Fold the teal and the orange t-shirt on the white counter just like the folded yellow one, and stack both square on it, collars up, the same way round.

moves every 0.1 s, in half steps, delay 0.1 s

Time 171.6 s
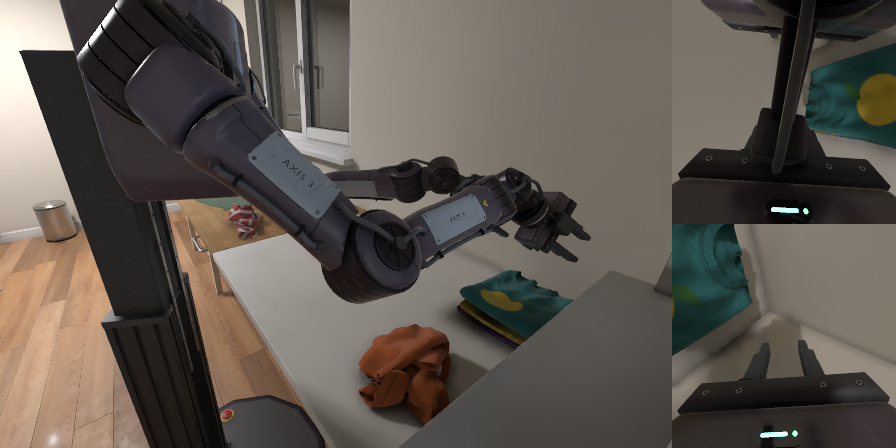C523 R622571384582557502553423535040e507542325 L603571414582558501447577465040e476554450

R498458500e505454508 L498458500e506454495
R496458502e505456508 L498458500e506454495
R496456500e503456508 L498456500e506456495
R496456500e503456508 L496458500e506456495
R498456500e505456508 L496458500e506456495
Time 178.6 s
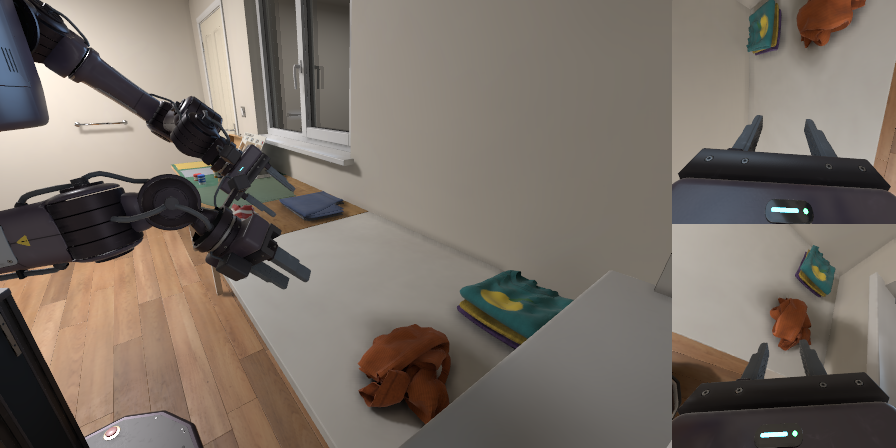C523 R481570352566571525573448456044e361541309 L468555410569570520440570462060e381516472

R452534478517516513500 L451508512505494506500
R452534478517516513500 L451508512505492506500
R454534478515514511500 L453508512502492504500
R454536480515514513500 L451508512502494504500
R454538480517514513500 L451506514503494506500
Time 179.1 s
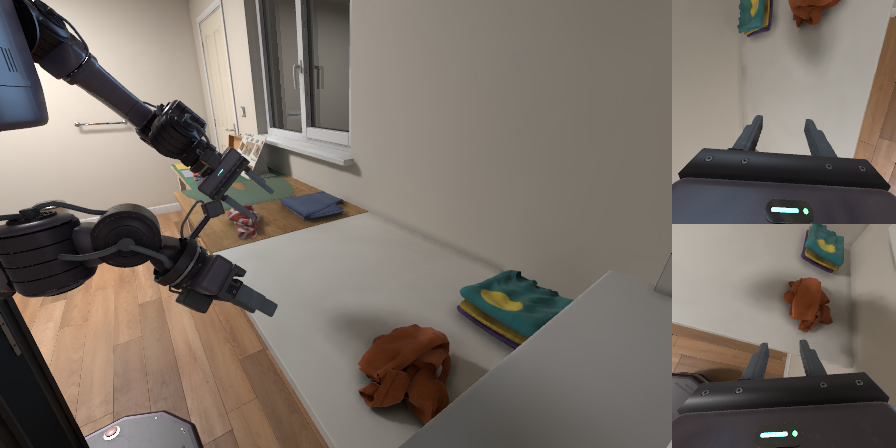C523 R469580346561574528570465438044e347541313 L455557414564572526439568460060e372521473

R454540480517516513500 L451508514503494506500
R454540478517516513500 L451508512505494506500
R456540478517514513500 L451506512505494506500
R458540478517514511500 L453508512503494506500
R458542478517516511500e480494520 L453508512503494506500
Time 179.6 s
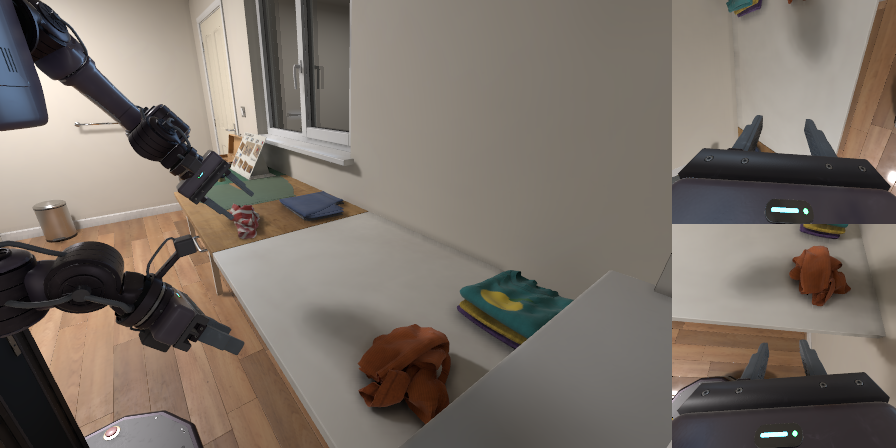C523 R456591341557576532564484424044e338539318 L442560417559575531438566459060e363524475

R458542478517516513500e486496519 L451508512505494506500
R466534483513512511500 L461506510502496504500
R485516489 L480502504500498502500
R496504496
hold
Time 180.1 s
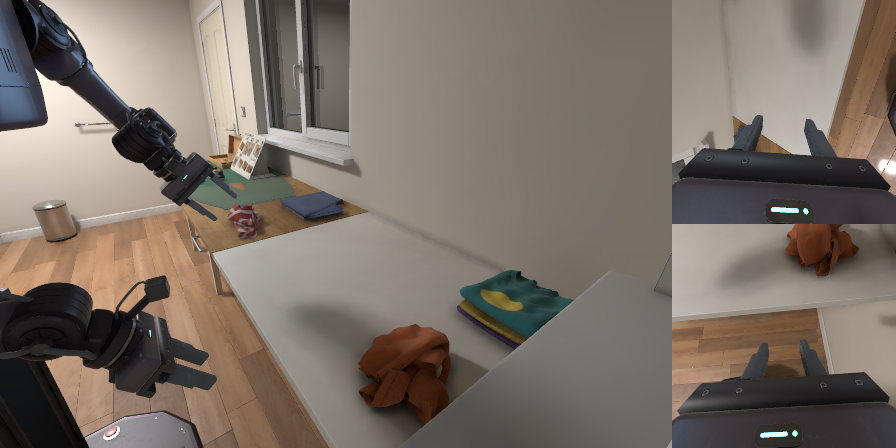C523 R447600336554576535555500417044e333538321 L432561420554576535437565457060e357525476

L498500500
hold
hold
R500500500
hold
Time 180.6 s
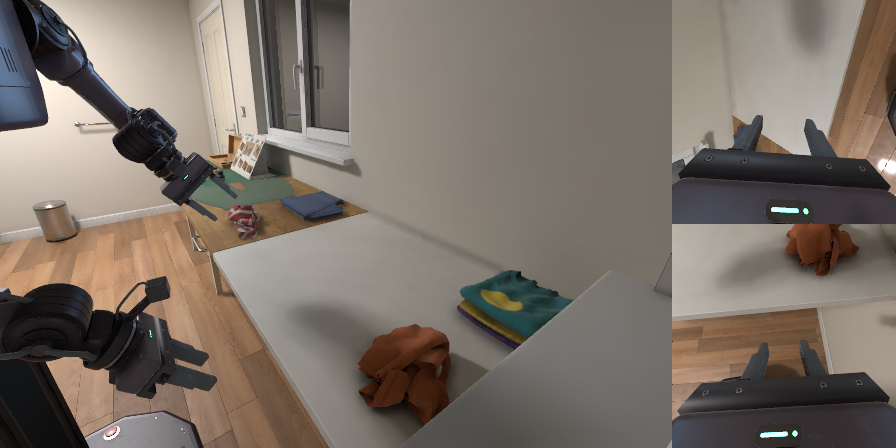C523 R448600336554576535555499417044e333538321 L432561420554576535437565457060e357525476

hold
hold
B502500500
B509499500
B519497500
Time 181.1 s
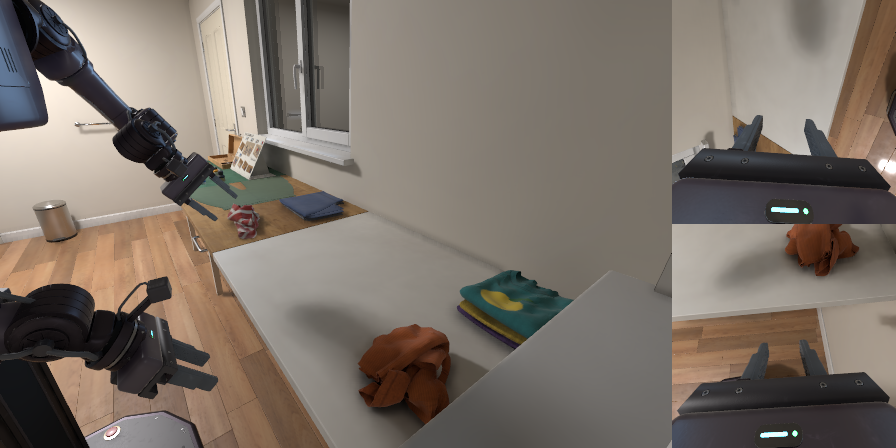C523 R448600336554576535555499417044e334538321 L432561421554576535437565457060e357525476

B528496500
B536495500
R506502499 B543494500
B548493500
B551492500
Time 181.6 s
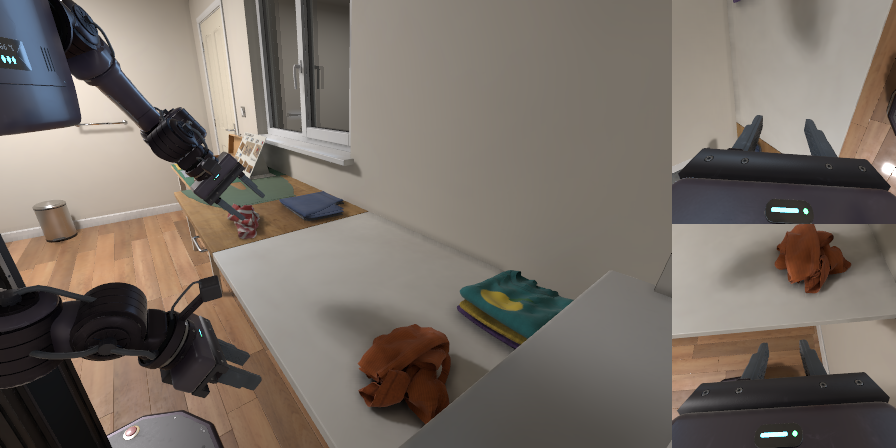C523 R467600336554576535555499417044e350538321 L452561421554576535437565457060e374525476

B551492500
B549493500
B545494500
B540494500
B533495500
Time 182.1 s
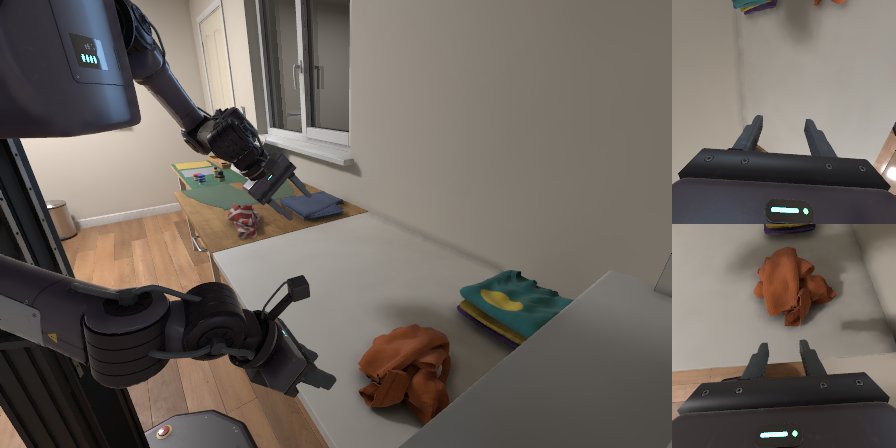C523 R495600336554577535555500417044e378538321 L479562421554576535436564457060e401525477

B525496500
B515498500
hold
hold
hold
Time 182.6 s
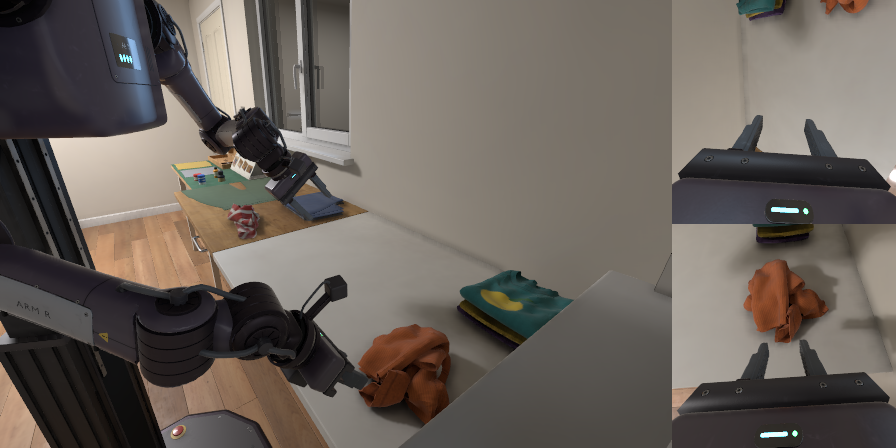C523 R504600336554577535555500417044e389538322 L489562421554576535436564457060e413525477

hold
hold
hold
hold
hold
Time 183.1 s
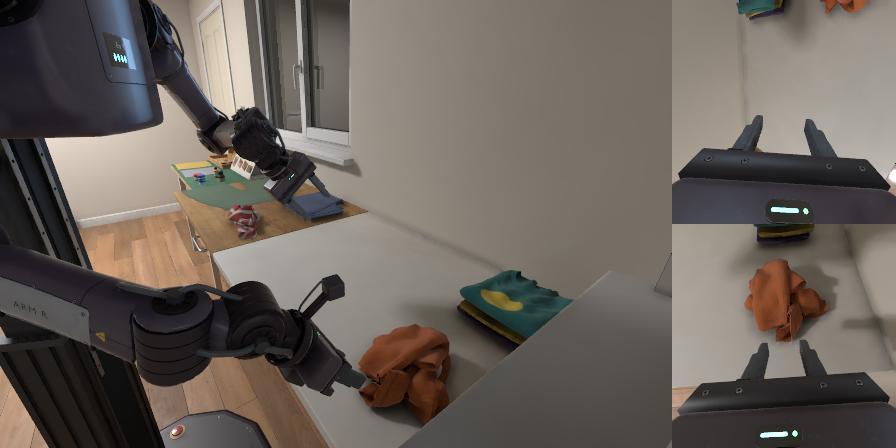C523 R504600336554577535555500417044e390538321 L488562421554576535437564457060e413525477

hold
R487498517495496507484 L507522493489498507468
R481500534489492513500 L521548486477496514500
R481500540487490513500 L527556486473494516500
R479500540489490513500 L525554486471494517500
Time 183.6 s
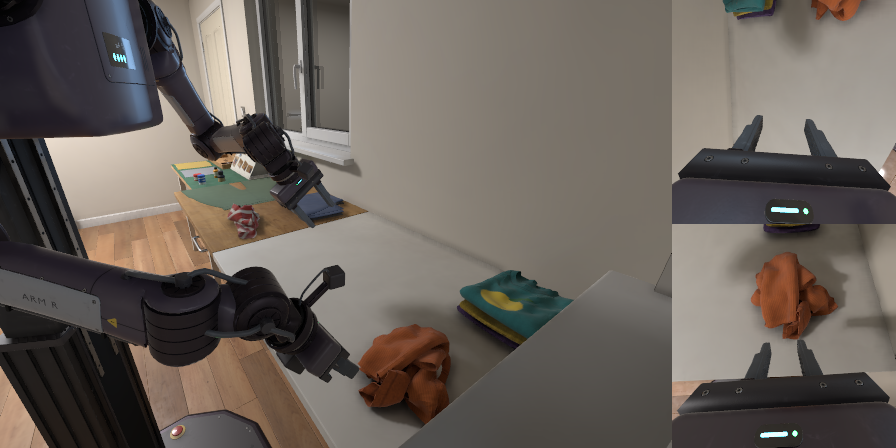C523 R502600341548581533559499419030e389538322 L491568419548583528433555449056e410529473

R477498538489490515500 L523554484471494515500
R477498538487490515500 L523554484473494514500
R479498538487490515500 L523552484473496514500
R479498538487490515500 L523552484473496516500
R479500538487490513500 L525552484473494516500
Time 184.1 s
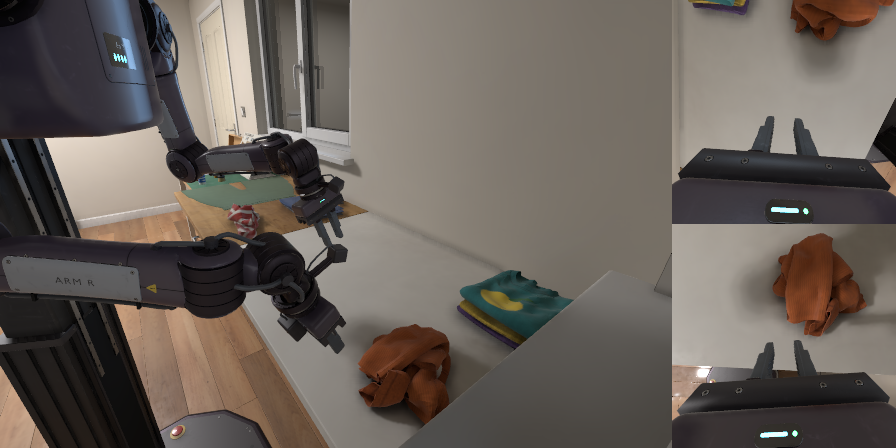C523 R496600352533591527566499425028e391538320 L498584415532594506430528435028e401539451

R479500538489490513500 L525552484473494514500
R477498538489490515500 L523550484473494514500
R479496536489492513500 L521546484475494514500
R486498521493496509500 L511526489485498509500
L502506498
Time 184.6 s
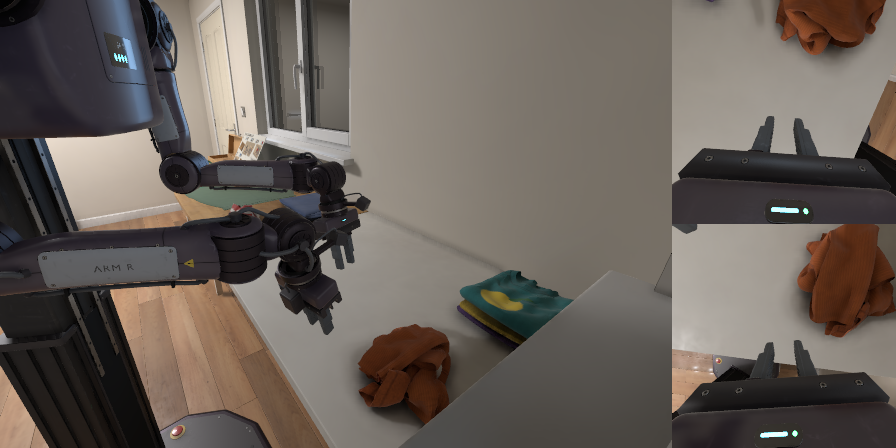C523 R491600362519596519572500431028e398540317 L505598410518597484431501427028e407541430

hold
R496498500 L496498500
hold
hold
R500500500 L502500500
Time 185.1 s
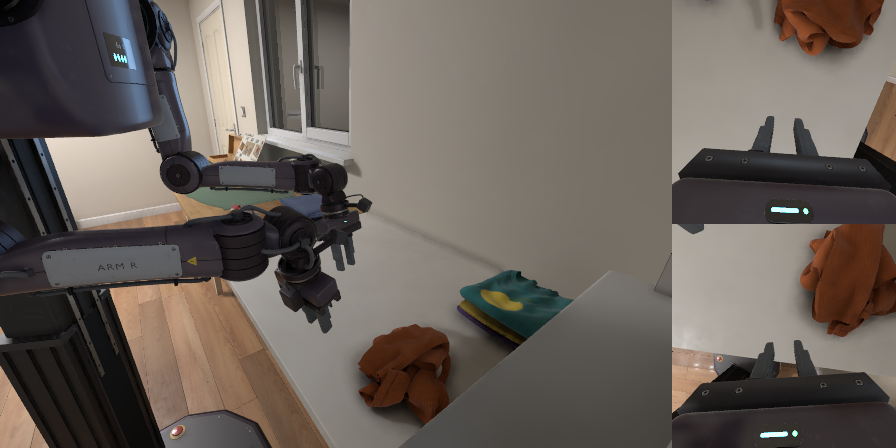C523 R491600362518597519572500431028e398540318 L505598410518597483431500428028e409541429

hold
R498500500
hold
hold
B501500499
L498500500 B507501490
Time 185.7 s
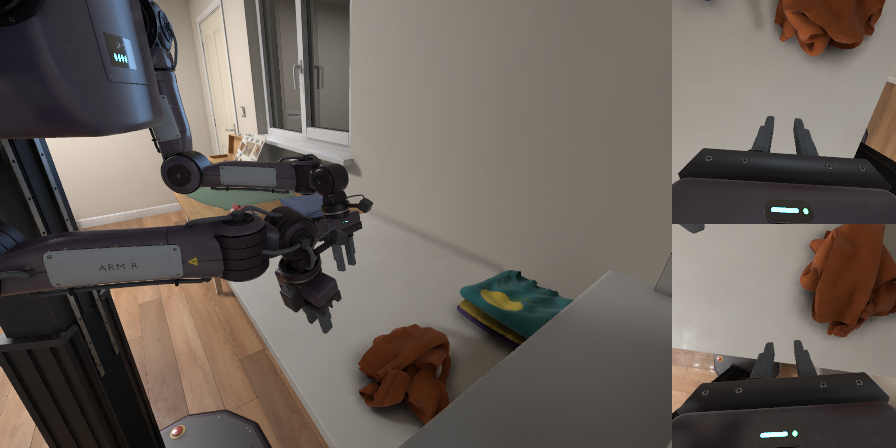C523 R491600362518597519572500431028e398540318 L505598410518597483431500428028e409541429

B519502474
B531502458
B539503449
B540503447
B536502452
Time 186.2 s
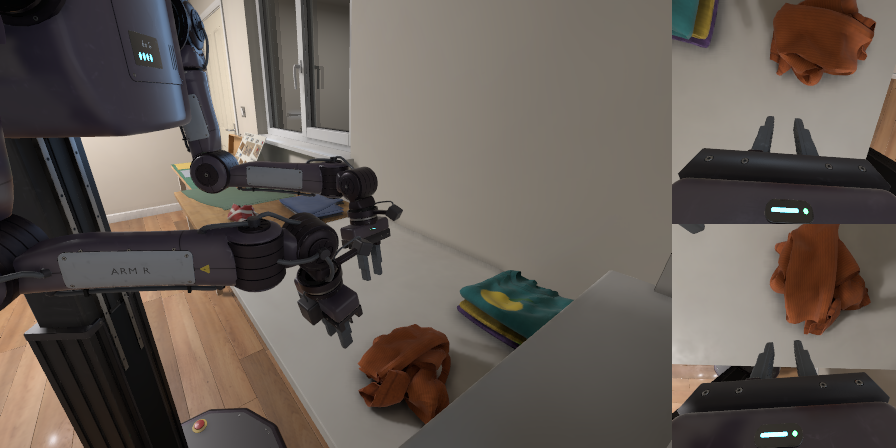C523 R503600352520597516562500422028e404540319 L523598397515597481422500438028e427541429

B527502464
B514501481
hold
hold
hold
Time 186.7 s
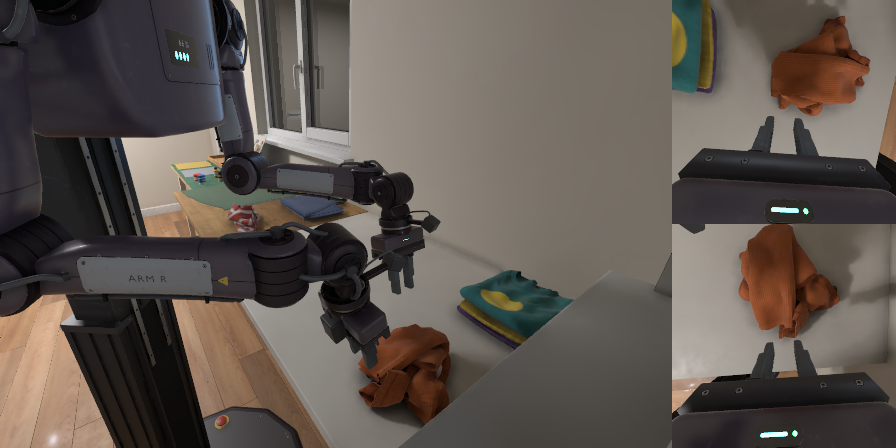C523 R510600343522597515555500417028e409540320 L534598387513597480417500445028e444541426

hold
hold
hold
hold
hold
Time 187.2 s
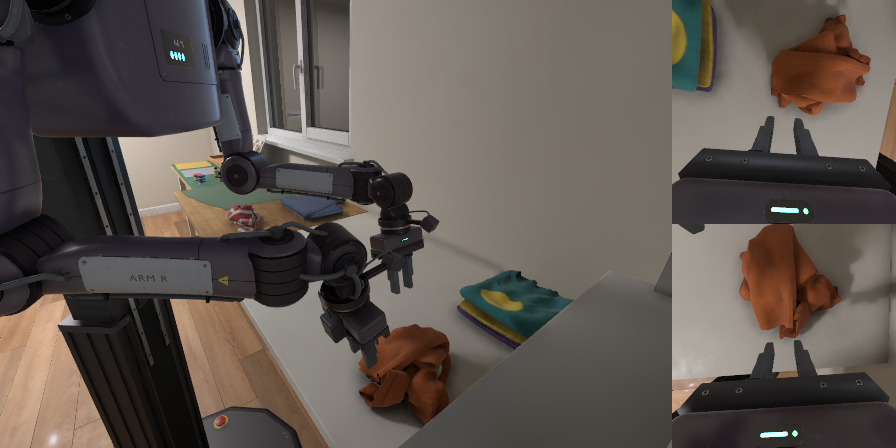C523 R510601343521597515555500417028e410540320 L535598387513597480417500445028e445541426

hold
R498500500 L498500500
R500512500 L502516500
R502524502 L506530497
R500530502 L506536497
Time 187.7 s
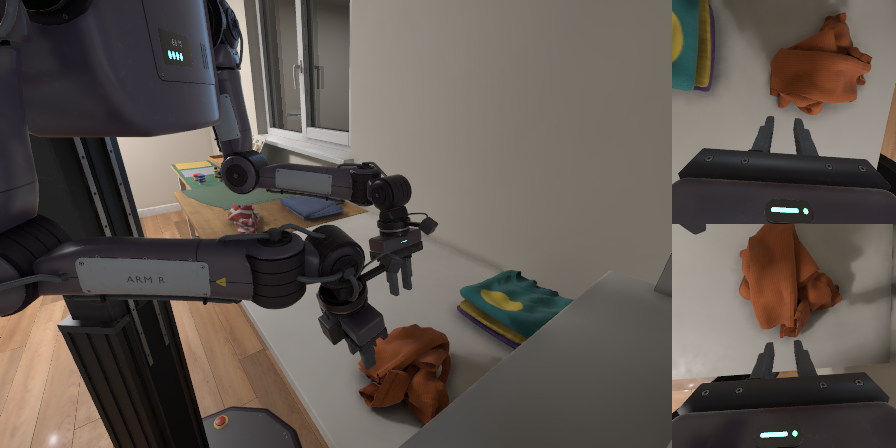C523 R510602343522597515555500417028e410540320 L534600387513597480417500445028e445541427

R500528502 L504536496
R498528502 L502534496
R498528502 L504534496
R500528502 L504534496
R502530502 L504536496
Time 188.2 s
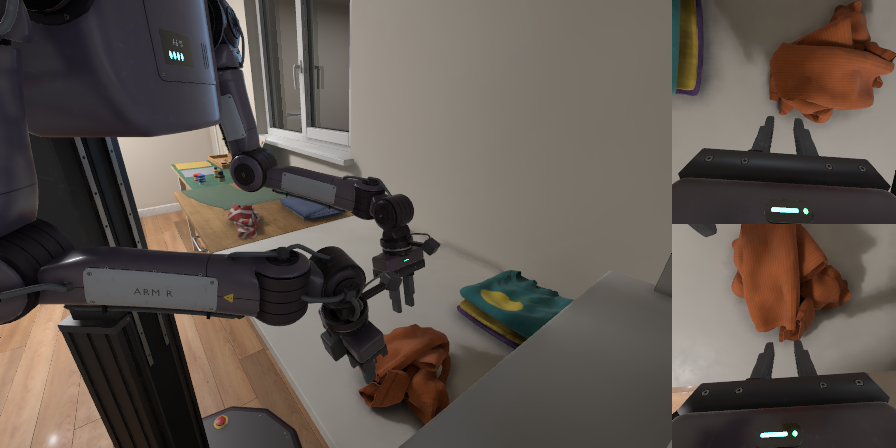C523 R510611344522597514555500417028e411541317 L536611385513597480417500445028e449540431

R502530502 L503534494
R502526504 L501532494
R500514502 L500520496
hold
hold
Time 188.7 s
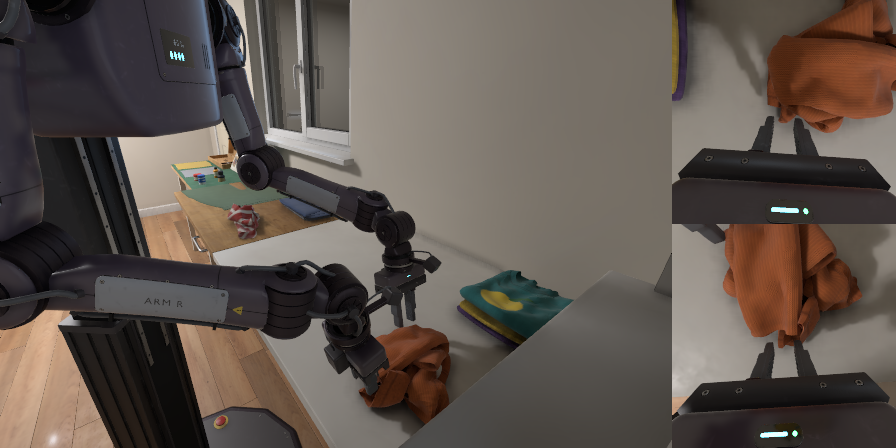C523 R511617344522597515555500417028e414541316 L537619384513597480417500445028e453540431

hold
hold
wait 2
R498506502 L500504498
R498514502 L498510498
R498516502 L498512498
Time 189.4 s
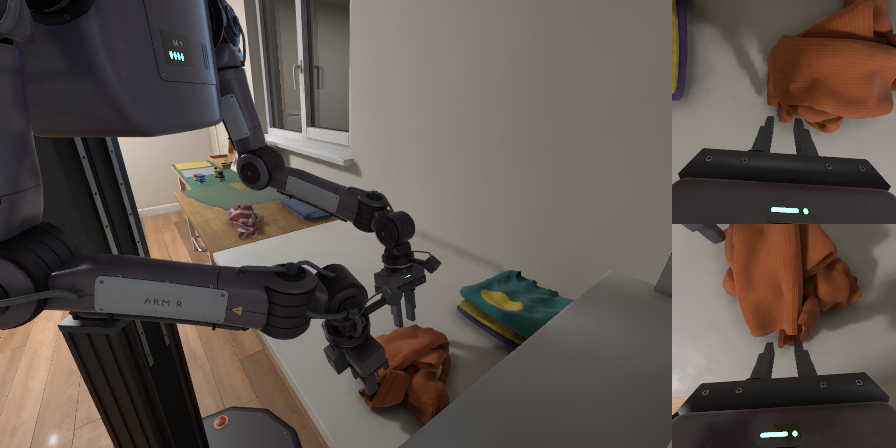C523 R511618345522597515555500417028e414541316 L537619384513597480417500445028e453539431

R500516502 L498512498
R500516502 L498510496
R500516502 L496512496
R498516502 L498512498
R498514502 L498510498
